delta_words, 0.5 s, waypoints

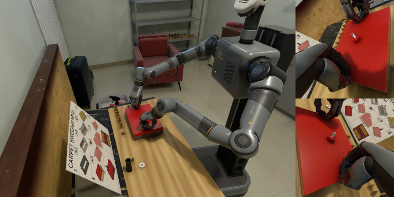R -84 671 919, 1 100 1, -47 1 -88, 15, tips 17 31 124, 25 61 124, 6 64 124, -13 41 58. L -12 672 708, 0 100 -2, 88 -1 -47, 15, tips 18 -31 123, 25 -62 124, 6 -64 125, -13 -41 58. Base. Camera 748, -2 56 83, 100 3 0

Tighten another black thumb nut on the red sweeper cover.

R left 2 up 1 near 2 cw 59 close 14t503516496i499494498m500492497r500500499 L left 1 up 1 near 2 cw 59 tipright 1 close 14t500487496i500506498m500508497r500499499 B500500500
